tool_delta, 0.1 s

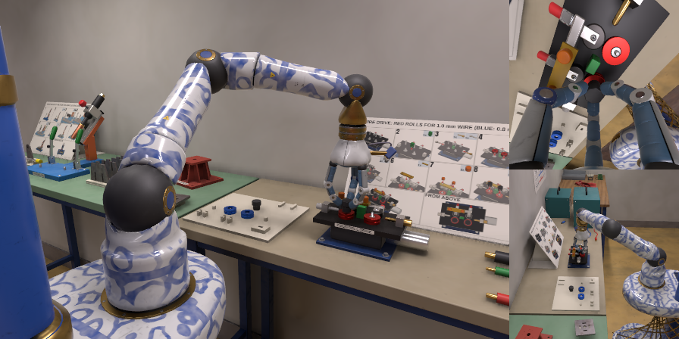R 215 291 785, -1 100 1, -54 0 -84, 20, tips 0 -18 146, 15 10 146, -17 8 147. Base. Camera 389, 0 26 97, 100 2 0

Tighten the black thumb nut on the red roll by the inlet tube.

R500500499500500546487t500499500i501500500m499500500
